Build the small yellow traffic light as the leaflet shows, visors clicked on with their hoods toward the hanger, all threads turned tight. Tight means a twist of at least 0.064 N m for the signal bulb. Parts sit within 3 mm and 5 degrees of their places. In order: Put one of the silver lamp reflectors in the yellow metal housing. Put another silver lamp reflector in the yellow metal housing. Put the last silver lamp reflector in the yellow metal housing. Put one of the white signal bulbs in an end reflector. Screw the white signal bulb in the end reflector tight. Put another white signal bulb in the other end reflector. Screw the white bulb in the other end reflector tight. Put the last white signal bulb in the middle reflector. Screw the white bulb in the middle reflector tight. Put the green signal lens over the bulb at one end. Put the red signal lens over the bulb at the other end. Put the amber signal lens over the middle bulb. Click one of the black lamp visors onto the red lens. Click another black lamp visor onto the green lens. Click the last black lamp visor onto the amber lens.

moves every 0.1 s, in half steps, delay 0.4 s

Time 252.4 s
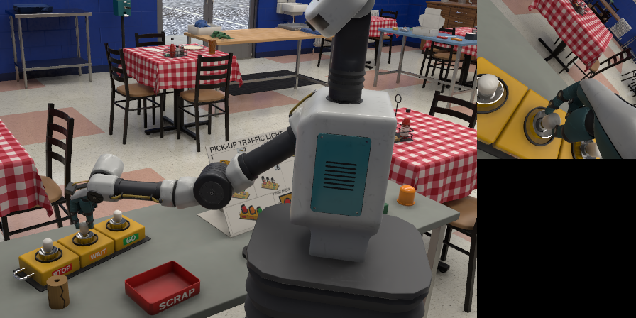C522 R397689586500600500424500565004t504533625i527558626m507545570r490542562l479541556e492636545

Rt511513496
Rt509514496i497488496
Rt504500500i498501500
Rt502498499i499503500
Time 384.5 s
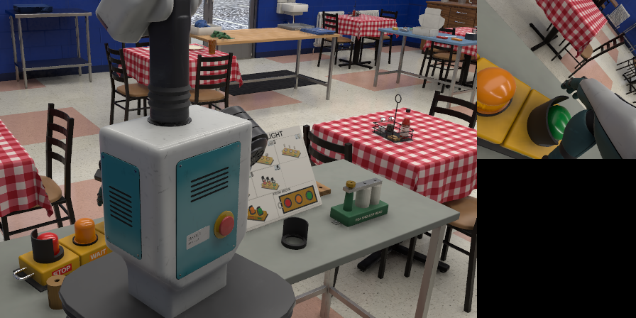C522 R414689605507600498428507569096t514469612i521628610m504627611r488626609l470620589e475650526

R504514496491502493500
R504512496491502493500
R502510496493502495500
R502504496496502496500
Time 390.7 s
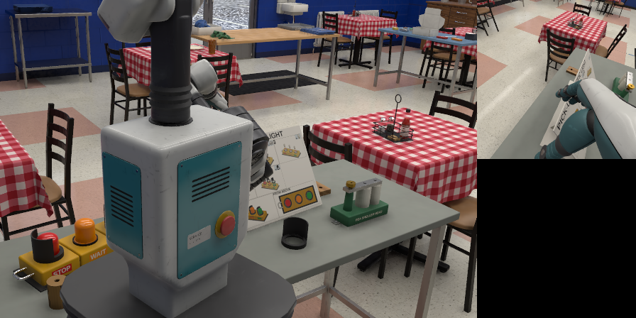C522 R480631645466589529575508565096t515491624i521601626m504603625r488604622l472603603e514628553

R591592470475538495500
R595584465477540493500
R598576461479540492500
R602572456481540490500
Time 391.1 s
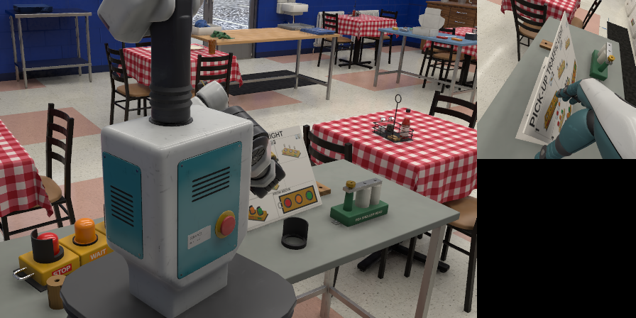C522 R494650642471593521587516547096t515491624i521601626m504603625r488604622l472603603e519630551

R603566452483542488500
R603558450485542488500
R603548446487542487500
R602542444486540485500
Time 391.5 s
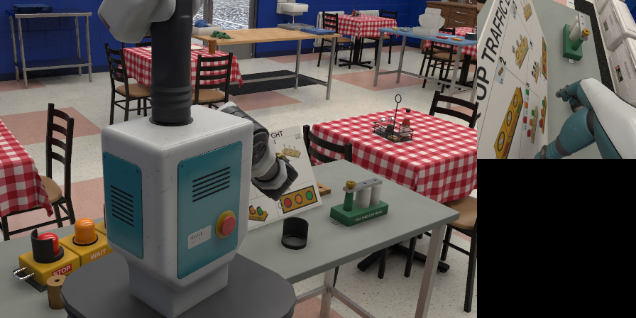C522 R513668636479597513597518518096t515491624i521601626m504603625r488604622l472603603e527630549

R589530450488534485500
R570520458492528487500
R547510471495520491500
R532506478495514494500
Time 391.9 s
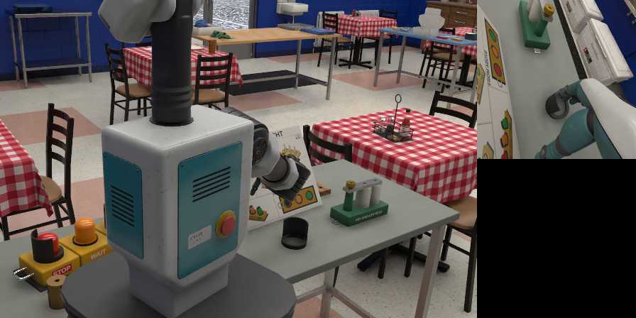C522 R535681626490599506599511488096t515491624i521601626m504603625r488604622l472603603e534629546

R515502486
R505498491
hold
hold
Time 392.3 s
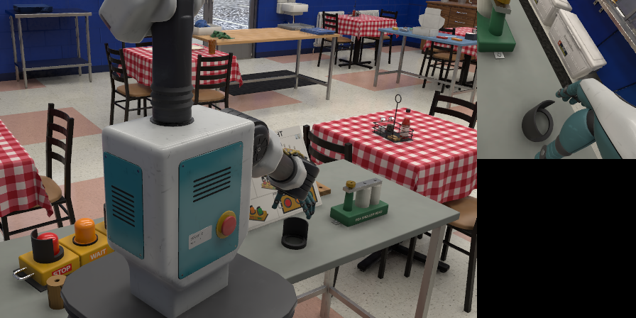C522 R550687617499600501594501467096t515491624i521601626m504603625r488604622l472603603e538628544

hold
hold
hold
R496496496
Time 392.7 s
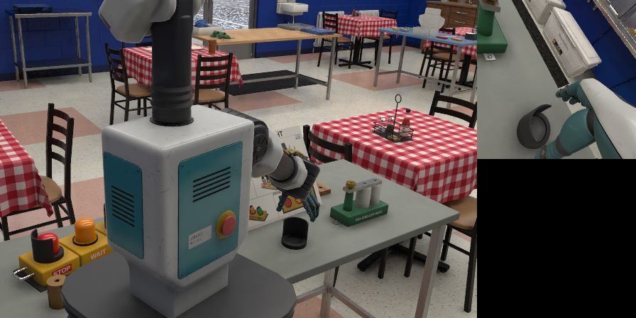C522 R553688616500600500593500464096t515491624i521601626m504603625r488604622l472603603e539627544

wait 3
R499510494
R499524494
R499536494
R498538496502502498500
R498536496
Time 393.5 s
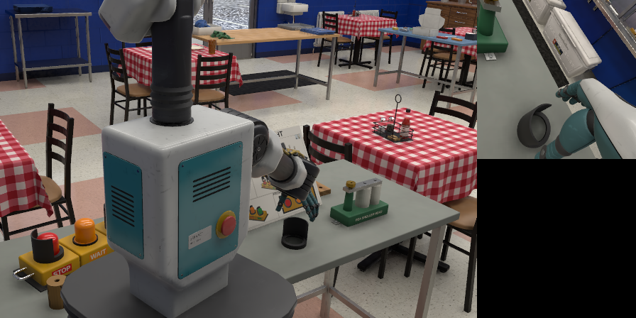C522 R552688616500600500593500464096t515491624i521601626m504603625r488604622l472603603e538628544

R498528498
R500514496
R500502496
hold
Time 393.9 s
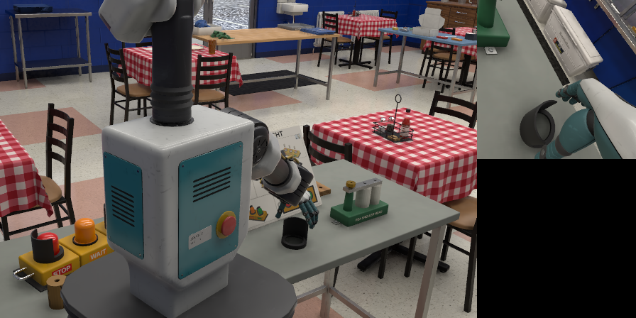C522 R552696616500600500593500464096t515491624i521601626m504603625r488604622l472603603e532633544

hold
Rt500507501i500498500m500494500r500495500l500498501
Rt500514501i500491500m500488500r500489500l500494503
Rt500513500m500488500r500489500
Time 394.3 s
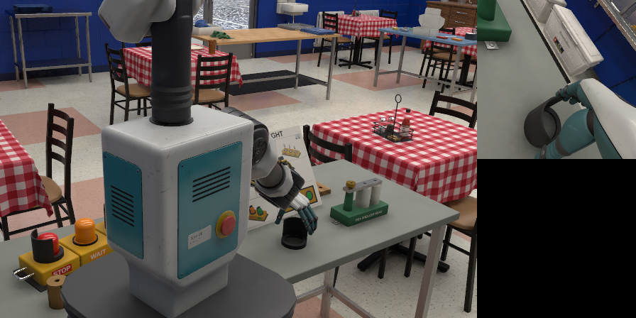C522 R552699616500600500593500464096t515491624i521601626m504603625r488604622l472603603e530634544

Rt500510500m500488500r500489500
Rt500502500i500494499m500495500r500496500l501498501
Rt500497500i500504500m500495500r500496500l501494503
Rt500511500i500497501m500499500r500497500l501492503
Rt501525498i500492500m500497499
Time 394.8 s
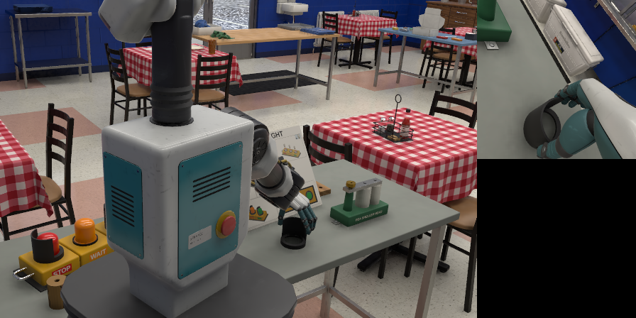C522 R552699616500600500593500464076t515502625i521593627m504593625r488594622l472598606e530634544

R500490496t502533496i499484500m500495499
R500468496t502527496i499483500
R496444498500498500500t502526496i499476500m500493500r500496500l500496500
R481428506500488502500t502521497i499479500r500495500l500495500
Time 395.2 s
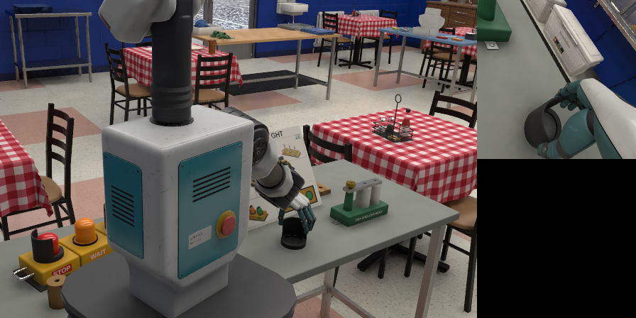C522 R552699616500600500593500464072t515504625i521594626m504586625r488588622l473592608e530634544

R460426517502478504500t502514498i499482500m500498500
R441432527502468504500t502510499i499486501m500502500
R429440532502462502500t502507499i499488501m500504500
R425444535504460502500t502506500i499490501
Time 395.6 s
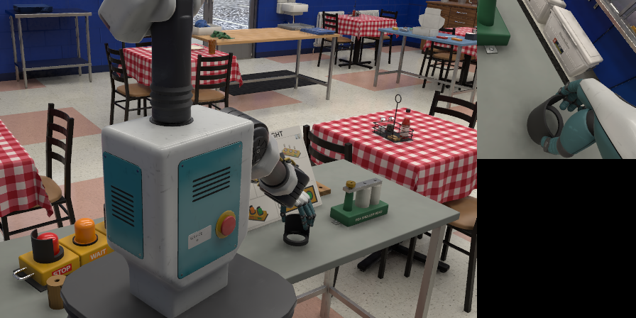C522 R552694616501600500593499464061t514513625i522596625m504581624r488586622l473588609e534632544

R427442532506460499500t502505500i499491501m500503501
R429440528508460499500t501504500i499492501
R428436524508462499500t501506500i499490501
R432430520508462497500t501512499i499488500m500499499
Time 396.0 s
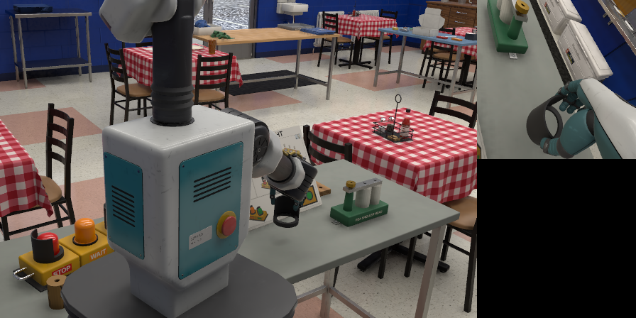C522 R540680622498600502599502487063t515510624i522595625m504581625r488582622l473584609e535629545

R434428517509464495500t501520498i499485500m500496499
R435428515509464495500t501526497i499483500m500495499
R437426511509466495500t501522498i500485501m500497500
R440422507511466493500t502516499i500487501m500500501l500499500
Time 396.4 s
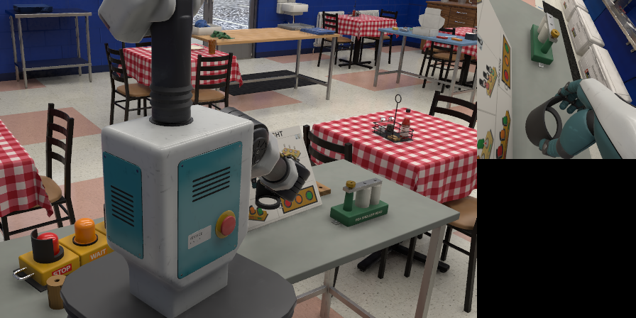C522 R528670628498600505599501511065t515508624i521593625m504583625r488582622l473584609e532629546

R440422503511466493500t502510500i499488501m500502501
R439422497511468493500t502507500i499489501m500503501
R437422495511468495500t501505500i499490501
R435428491510470499500t501505500i499492501m500502500
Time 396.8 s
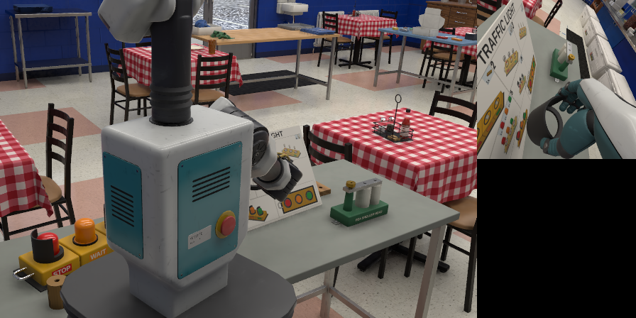C522 R513654633500599512592495538060t514511624i522595625m504579624r488582622l473584609e527630548

R430430490511470505500t500507499i499490500
R426436490511472511500t501513499i499487500m500499499
R422446489510470513500t501521498i500484500m500497499
R418458489507466511500t502523497i500484500m500496499
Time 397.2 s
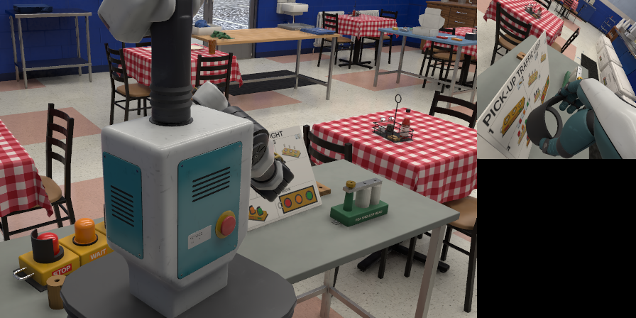C522 R502640633502598519582488555063t515509625i521594625m504581626r488582622l473583609e522631549

R416474487505460506500t501519499i500487501m500498500
R416496485500458500500t501513499i499489501m500501500
R422520483493458495500t501508500i499490501m500503501
R423538478491460491500t501505500i499490501
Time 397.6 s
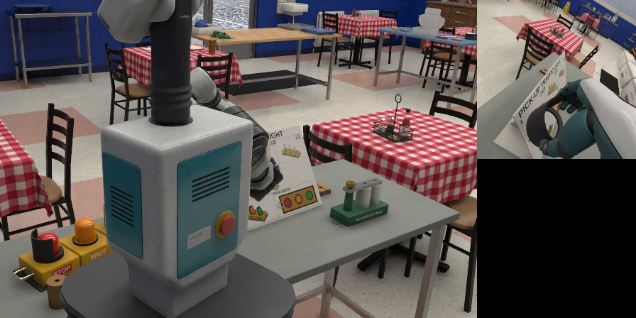C522 R488628632492596525570488570063t515509624i521592625m504581625r488582622l473583609e516631551

R425548474489462491500t501504500i499491501
R426552470491464491500t501504500m500502500
R426550466491464491500t501508500i499490501m500501500
R426548464491462491500t501514499i500488500m500499499
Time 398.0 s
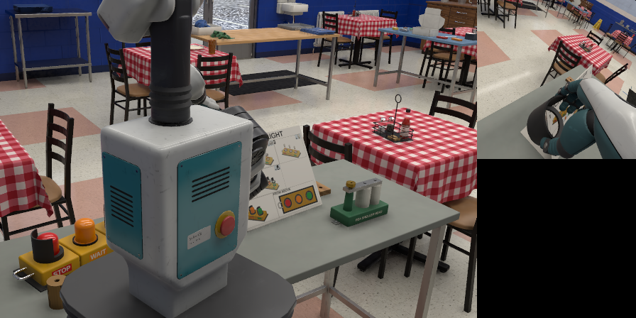C522 R469628629484597520544489589062t515510625i521594625m504581625r488582622l473583609e504636549

R425544462493462493500t502522497i500485500m500496499
R425542460493462493500t502529496i500481500m500494499
R425540456495464492500t502525497i499482500m500496500
R424536454495464494500t502517498i499485500m500499500r500499500
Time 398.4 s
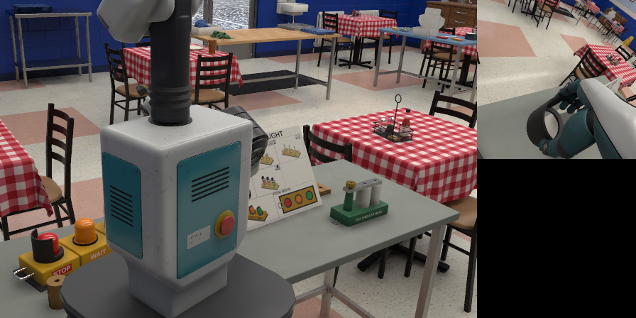C522 R456638624487599510523493597065t515508625i521593625m504583625r488582622l473583609e496641544

R424536450497462494500t502510499i498487500m500503500
R424532448497462494500t502507500i499488501
R426530448499462494500t502506500i499490501m500503501
R426524446500462496500t501505500m500502501
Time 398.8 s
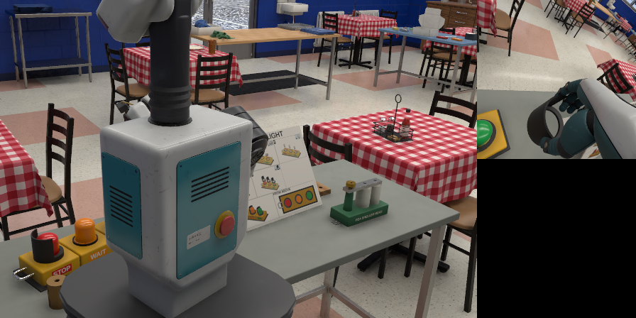C522 R438649615492600502493498600059t514512624i522594625m504577624r488582622l473583609e483646536

R425524444502462498500t500505500i499492501m500502501
R423520440502462498500i500493501
R425518438502462498500t500509500i500491501
R427514438504464498500t500514499i500488500m500498499
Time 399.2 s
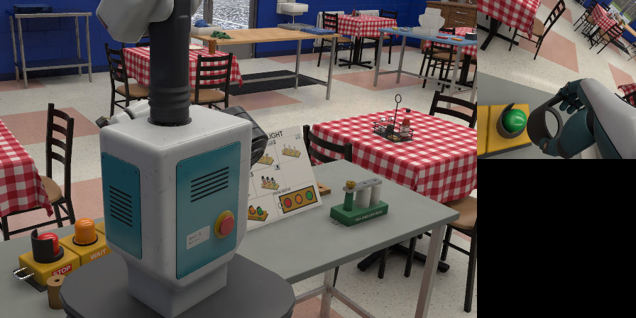C522 R425655607495600498470500595063t515509625i521593625m504580625r488581622l473583609e476648530

R431516437504466498500t501520498i499485500m500497499
R439522440502470498500t502522497i499484500m500496499
R452528451502476500500t502519498i499486500m500498500
R475530471500486500500t502513499i499488500m500501500
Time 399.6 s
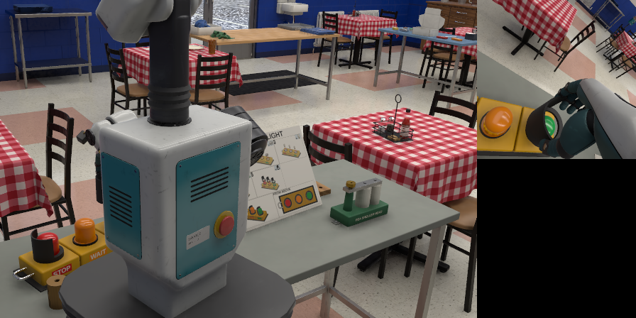C522 R409660596498600498446500584064t515508625i521593625m504582626r488581622l473583609e466650521

R490526487t502508500i499490501
R500514498t501506500i499491501m500503501
R502504498t501505500
Rt500505500i500492501
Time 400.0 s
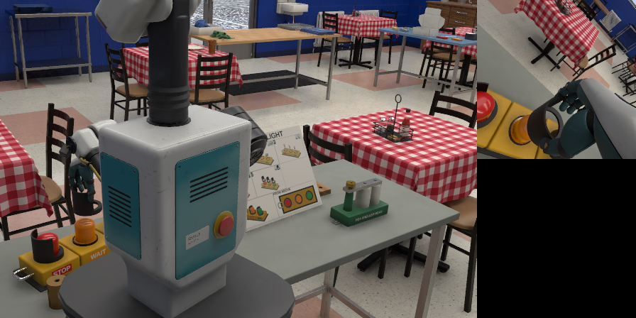C522 R396666584500600500428500569060t515511624i522593625m504578625r488581622l473583609e459650511

Rt500505500m500501500
Rt500508499i500491500
Rt501513499i499489500m500499499
Rt501519498i499486500m500497499
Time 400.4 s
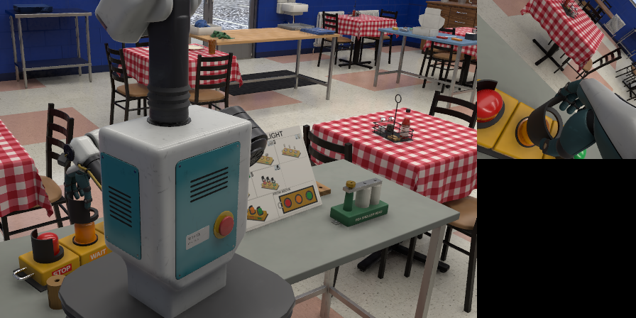C522 R396669584500600500427500569063t515509624i521593625m504581625r488581622l473583609e460651511

Rt502517499i499488501
Rt501512499i499490500m500499500
R502498498t501509500i499491501m500502501
Rt501506500i499492500
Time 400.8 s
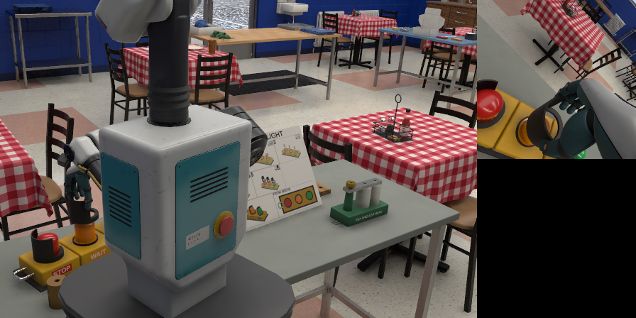C522 R396669584500600500427500569063t515509624i521592625m504581625r488581622l473583609e460651511

R502496498t501505500m500502500
Rt501505500i500493501
Rt501504500m500501500
Ri500494501m500501500
R500498496t500508500i500491500
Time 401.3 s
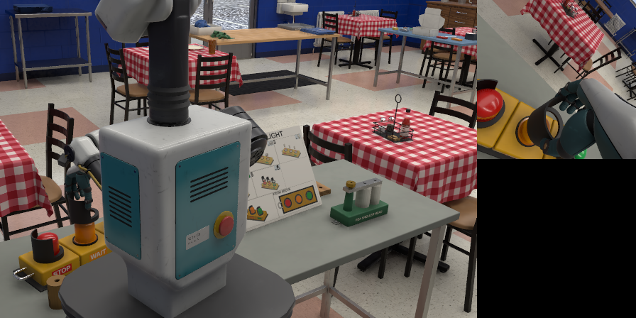C522 R396670584500600500427500569063t515509624i521593625m504581625r488581622l473583609e460651511

R499500490t500514499i499489500m500498500
R497502488t501520498i499486500m500496499
R497498490t502521498
Rt502516499i500489501m500499500
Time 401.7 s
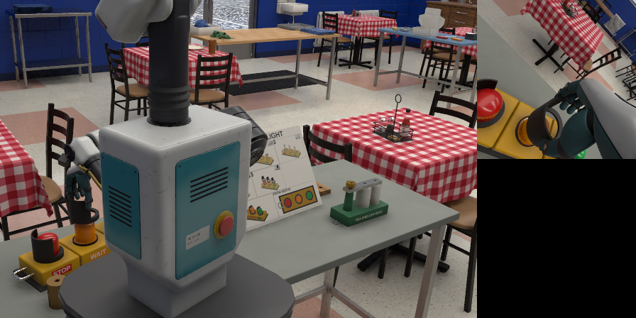C522 R396669584500600500427500569064t515508624i521592625m504582625r488581622l473583609e460651511

R500496496t501510500i500490501m500502501
Rt501507500i500491501
Rt501505500i499491500m500502500
Rt501505500i499493500m500502500
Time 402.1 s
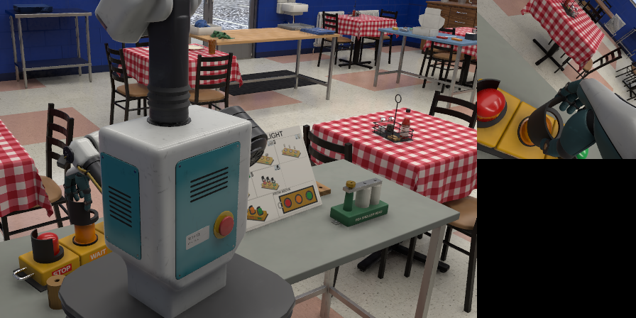C522 R395670583500600500428500569061t515510624i521592625m504579624r488581622l473583609e460651510

R502498496t501504500
R502510496t501506500i499493501
R502522496500502500500t501510500i499490501m500499500
R500538496t501513499i499489501m500498500
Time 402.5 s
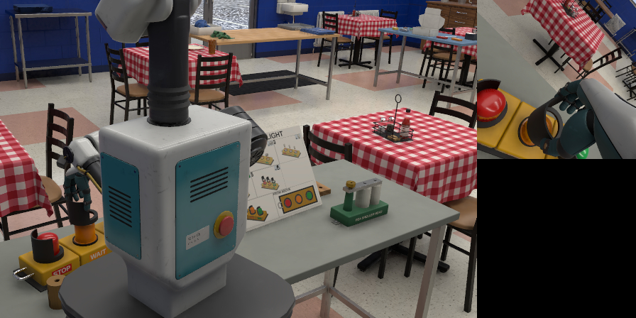C522 R395670582500600500428500569062t515510624i522593625m504581625r488581622l473583609e460651510

R500546496t501517498i500487500m500497499
R500550496t501518498i500486500
R500546498t501515499i500488500
R500538498t501510499i499489500m500501500
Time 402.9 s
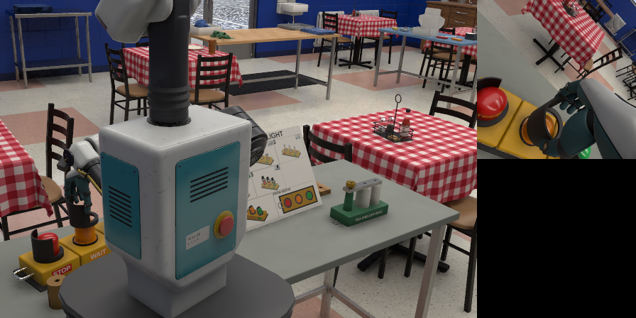C522 R396673582500600499428500569064t515509625i521592625m504582625r488581622l473583609e461652509

R502528496t501507500i499491501m500502501
R502514496t501506500i499492501m500502501
Rt501505500i499493501
Rt501505500
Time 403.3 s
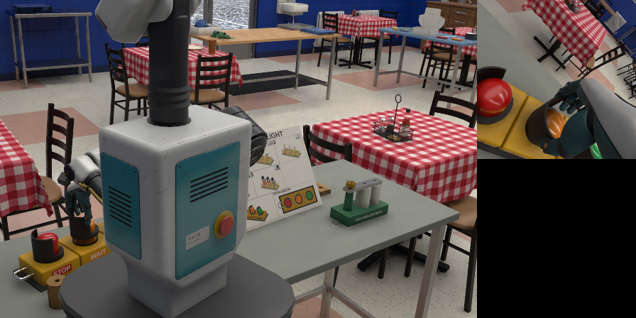C522 R395683582500600499428500569061t515511624i522593625m504579624r488581622l473583609e463654508

Rt501509499i500491500m500495499
Rt501514499i500488500m500494499
Rt501507500i500494501m500497500
Rt500499500i499500500m500501500
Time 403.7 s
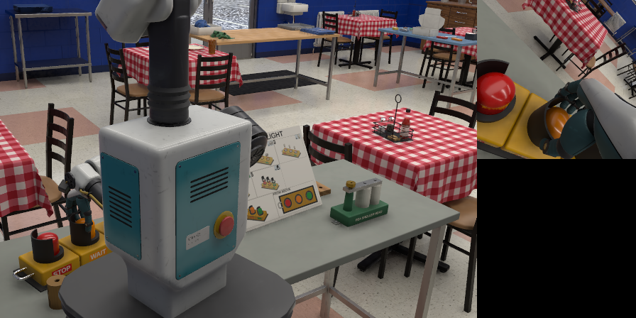C522 R395687582500600500428500569064t515509624i521593625m504584625r488581622l473583609e464654507

R502500496t500497500i499503500m500504500r500502500l500502500
R502500498500500498500t500495500i500504500m500505500r500505500l500504500
R502500498498500498500t500487500i500510500m500513500r500514500l500514497
R500500498498500496500t500479498i500521493m500526498r500529497l499522491
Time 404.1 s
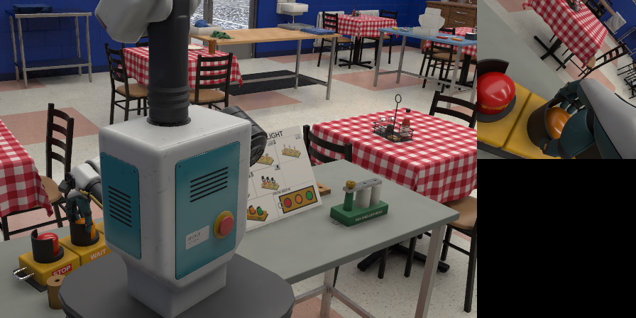C522 R395687582500600500428500569064t515509624i521593625m504583625r488581622l473583609e464655507

R500504498496502496500t500474493i500528484m500530492r500534490l499529483
R500506496495502494500t500472487i500524483m500529486r500535482l498525481
R502510496493502493500t498476484m500517488
R502510496493500491500t499485488m500513490
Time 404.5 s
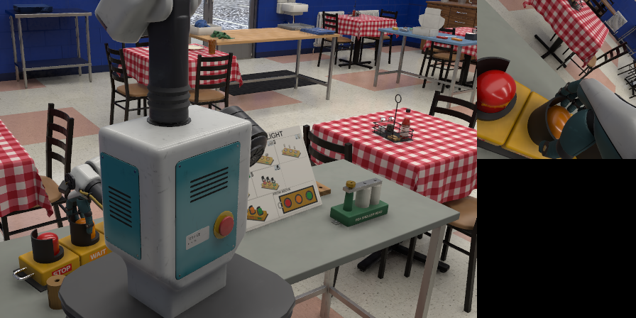C522 R396687582501600499428501569076t515504624i521599625m504590625r488587622l473589609e464654507

R504514498493500491500t500493493l499505495
R502514498493502491500t501498497l499504495
R502514498491502491500l499504495
R502512496491502491500
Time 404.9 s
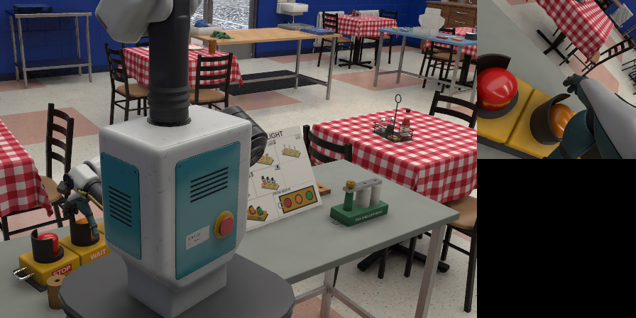C522 R396690582505600494429507570096t514468611i521629608m504625612r488629606l471620590e462653509

R504512496493502491500
R504512496493502493500
R502506498495500494500
hold
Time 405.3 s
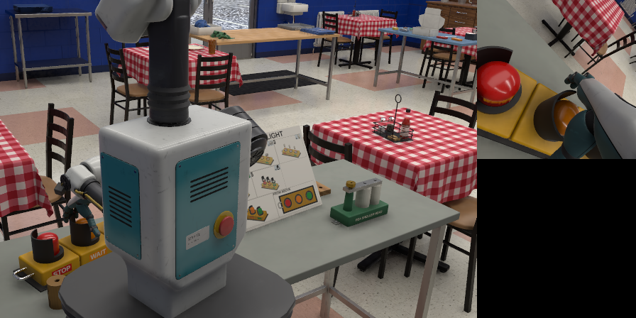C522 R397693581511599489430515570096t515464606i521630607m504630608r488631604l470624585e460651511

R500498498
hold
hold
hold
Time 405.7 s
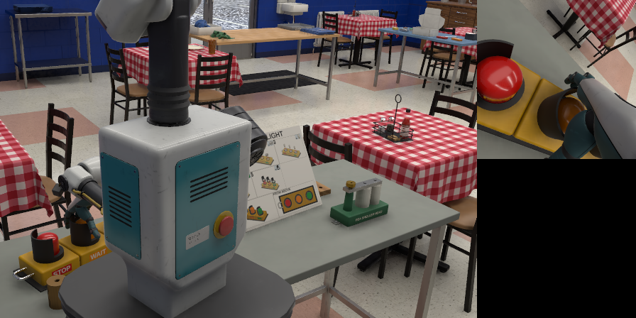C522 R397696581516597484432523569096t515464606i521630607m504630608r488631604l469625584e459649513

hold
R502500498
R502506498
R502510498
R500512496
R500512496
R502518496
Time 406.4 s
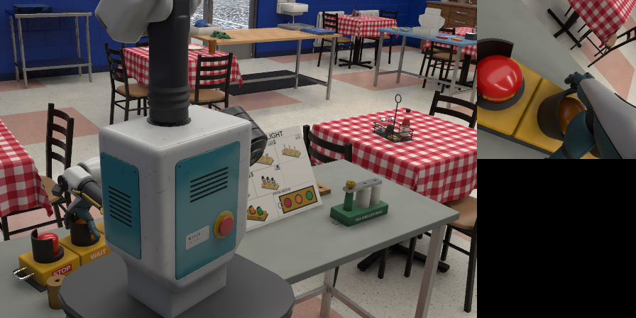C522 R397696581516597484432523569096t515464606i521630607m504630608r488631604l469625584e459649513

R502522498
R502526496
R502530496t501500501
R502532496i500499500
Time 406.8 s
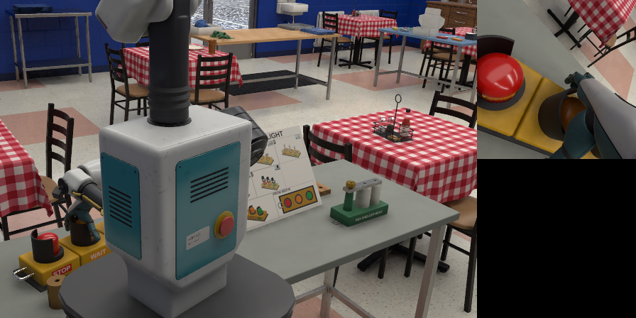C522 R397698581516598485432522570096t515463606i521630607m504630608r488631604l469625584e459649513

R504534496
R504534496
R505532493t500501500
Rt499501500
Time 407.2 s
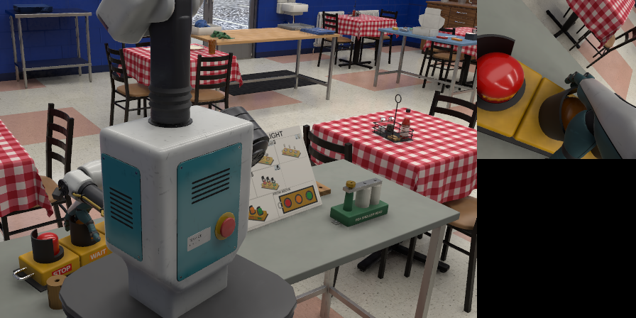C522 R397698581515598486432521570096t515463606i521630607m504630608r488631604l469625584e459649513

Rt500501500i500498502
R504532496t499501500
hold
Ri500498502
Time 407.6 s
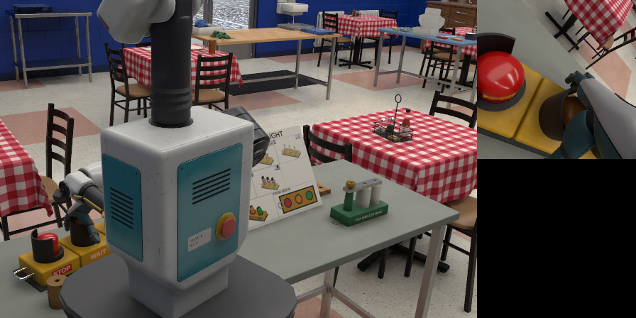C522 R397699581514598487431519570096t516463607i521631606m504630608r488631604l469625584e459649513

R504528496t498501501
R502512498i500497502
R500492498
R500476498
R500460500t497501500
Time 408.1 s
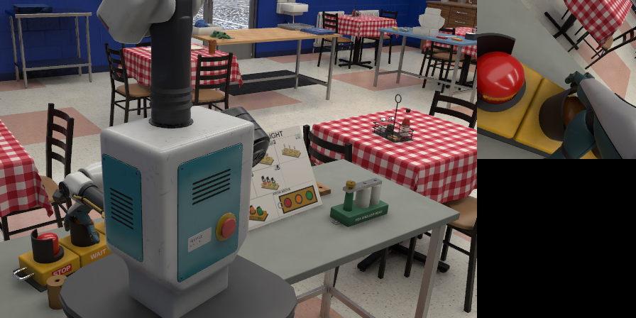C522 R397699581514598487432519570096t516463605i521630606m504630608r488631604l469625584e459650513

R500450498t499501500i500500501
R502448496t501500500i500502499
R501456494
R500470496
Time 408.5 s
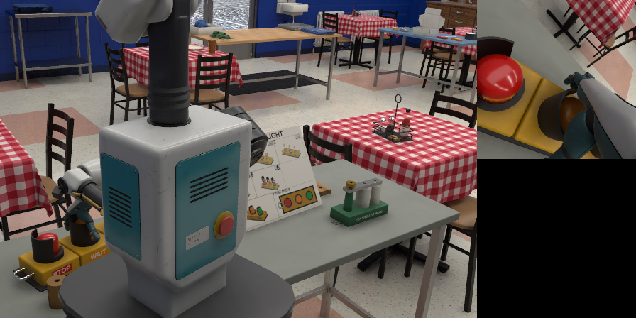C522 R397695582516598484432522570096t514464606i521628608m504630608r488631604l469625584e459649513

R500484498
hold
R500496498
hold
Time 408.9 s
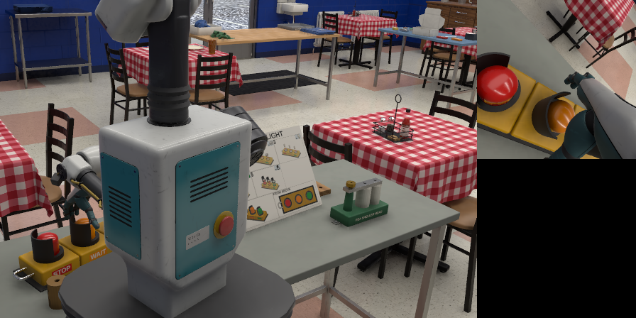C522 R397687581516597484432523569096t515464607i521630607m504630608r488631604l469625584e457648514

hold
hold
R504474498500500502500
R510450501505500506500
R534432514514502519500
